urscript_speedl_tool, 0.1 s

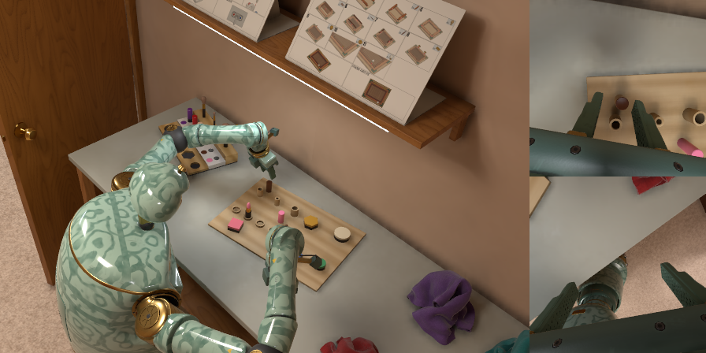R 100 1215 906, 0 100 0, 33 0 -94, 110. L 82 1321 1519, 27 94 21, 61 0 -79, 40. Base. Camera 1413, 3 66 75, 100 -5 0

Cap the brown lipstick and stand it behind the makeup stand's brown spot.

speedl(in_tool([0.000, 0.000, 0.000, 0.00, 0.00, 0.00]), a=5) # right
rq_move(0) # right
speedl(in_tool([-0.015, 0.031, 0.041, 0.00, 0.00, 0.00]), a=5) # left
rq_move(162) # left
set_base([0.000, 0.000, 0.00])
